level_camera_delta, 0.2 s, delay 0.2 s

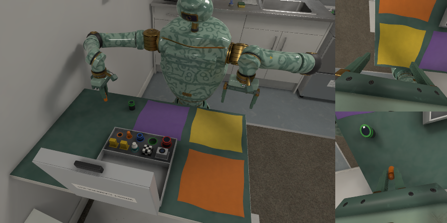R -312 680 842, 0 100 1, -23 1 -97, 16. L 309 590 687, 0 100 0, -95 0 33, 110. Base. Camera 798, 1 69 73, 100 -1 0

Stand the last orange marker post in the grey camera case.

R537500428499500500484 L500500500500500500500 B500500500
